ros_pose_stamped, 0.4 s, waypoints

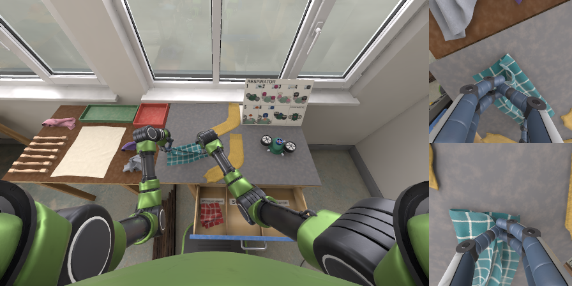R 569 71 782, -3 6 -100, -93 -37 0, 0, tips 0 -4 146, 12 2 147, -12 1 147. L 551 266 841, 1 -1 -100, 88 -48 1, 0, tips 0 2 143, 12 -1 146, -12 2 145. Base. Head 0 57. Camera 103 1 1601, 54 0 -84, 0 -100 0
right_pose: {position: {x: 0.5686, y: 0.0707, z: 0.7823}, orientation: {x: -0.827, y: 0.562, z: 0.030, w: 0.018}}
right_gripper: {position: 0.0000}
right_thumb: {thumb_x: 0.0000, thumb_y: -0.0042, thumb_z: 0.1457}
right_index: {index_x: 0.0115, index_y: 0.0016, index_z: 0.1469}
right_middle: {middle_x: -0.0115, middle_y: 0.0007, middle_z: 0.1467}
left_pose: {position: {x: 0.5510, y: 0.2655, z: 0.8405}, orientation: {x: 0.859, y: 0.512, z: 0.003, w: 0.005}}
left_gripper: {position: 0.0000}
left_thumb: {thumb_x: 0.0000, thumb_y: 0.0019, thumb_z: 0.1427}
left_index: {index_x: 0.0115, index_y: -0.0013, index_z: 0.1463}
left_middle: {middle_x: -0.0115, middle_y: 0.0020, middle_z: 0.1454}
base: {forward: 0.0000, left: 0.0000, turn_left: 0.000}
head: {pan: 0.002, tilt: 0.999}

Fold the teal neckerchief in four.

right_pose: {position: {x: 0.5685, y: 0.0704, z: 0.7815}, orientation: {x: -0.827, y: 0.561, z: 0.030, w: 0.018}}
right_gripper: {position: 0.0001}
right_thumb: {thumb_x: 0.0000, thumb_y: 0.0225, thumb_z: 0.1288}
right_index: {index_x: 0.0115, index_y: -0.0196, index_z: 0.1349}
right_middle: {middle_x: -0.0115, middle_y: -0.0200, middle_z: 0.1345}
left_pose: {position: {x: 0.5239, y: 0.2644, z: 0.8119}, orientation: {x: 0.851, y: 0.526, z: 0.002, w: 0.002}}
left_thumb: {thumb_x: 0.0000, thumb_y: -0.0186, thumb_z: 0.1296}
left_index: {index_x: 0.0115, index_y: 0.0174, index_z: 0.1356}
left_middle: {middle_x: -0.0115, middle_y: 0.0195, middle_z: 0.1351}
